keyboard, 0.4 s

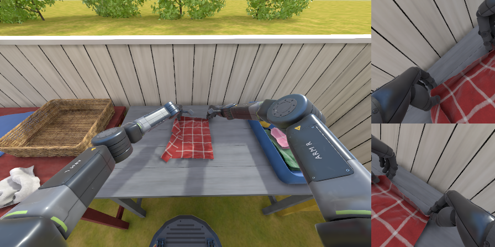R 155 567 615, -24 96 17, -16 -21 96, 0, tips 13 47 123, 22 50 125, 5 47 126, -12 47 122, -28 49 109. L -41 567 622, 3 98 20, -14 21 -97, 23, tips 15 -28 125, 21 -66 126, 5 -66 127, -13 -66 122, -29 -69 111. Base. Head 0 43. Camera 1382, 0 71 70, 100 0 0

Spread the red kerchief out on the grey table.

L> d1 r5 w6 z18 thumb 0 -1 0 middle 0 -2 -1 ring 1 -4 -1 little 1 -3 -1
